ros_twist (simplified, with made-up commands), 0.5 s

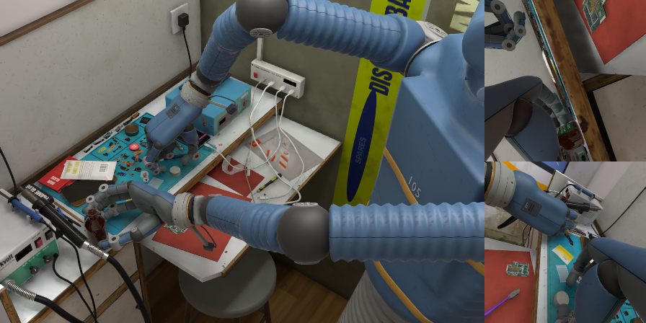R 638 -457 100, 0 0 -100, 96 30 0, 26, tips 29 39 176, 30 111 178, 11 70 120, -19 64 106. L 852 -236 113, 94 24 -26, -24 97 1, 62, tips 26 -31 198, 37 -118 200, 7 -119 200, -22 -120 194. Camera 729 769 1240, -18 -72 -67, -98 21 3

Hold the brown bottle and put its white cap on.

right_twist: {linear: {x: 0.000, y: -0.001, z: -0.014}, angular: {x: 0.00, y: 0.00, z: 0.00}}
right_gripper: {position: 0.026}
right_thumb: {thumb_x: 0.000, thumb_y: 0.000, thumb_z: 0.000}
right_index: {index_x: 0.000, index_y: 0.000, index_z: 0.000}
right_middle: {middle_x: 0.000, middle_y: 0.000, middle_z: 0.000}
right_ring: {ring_x: 0.000, ring_y: 0.000, ring_z: 0.000}
left_twist: {linear: {x: 0.001, y: 0.001, z: 0.001}, angular: {x: 0.00, y: 0.00, z: 0.00}}
left_gripper: {position: 0.059}
left_thumb: {thumb_x: -0.001, thumb_y: -0.004, thumb_z: 0.000}
left_index: {index_x: 0.000, index_y: 0.006, index_z: 0.000}
left_middle: {middle_x: 0.000, middle_y: 0.005, middle_z: 0.000}
left_ring: {ring_x: 0.000, ring_y: 0.004, ring_z: 0.000}
